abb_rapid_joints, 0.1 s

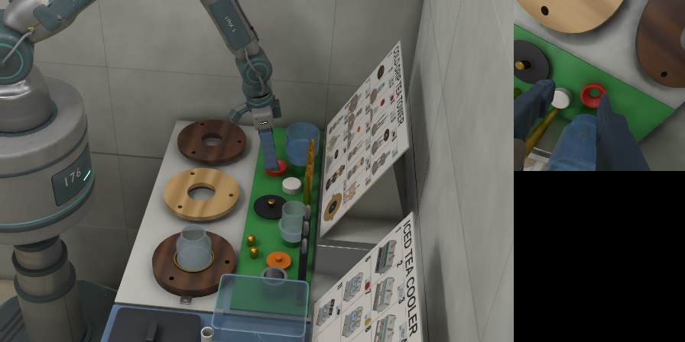R joints -34 51 103 -4 16 10, 515 325 75, 15 8 -99, -47 88 0, 68. Torso joints 238. Base. Camera 1070 -1076 1213, -30 72 -63, 92 40 2
MoveAbsJ [-34.3,50.6,103.4,-3.8,16.2,9.6], vmax, fine, tool0;
g_MoveTo 67.9;
Set_torso [238.2];
Set_base [0.0,0.0,0.0];

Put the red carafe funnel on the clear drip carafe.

MoveAbsJ [-35.8,51.7,99.5,-6.2,19.4,17.9], vmax, fine, tool0;
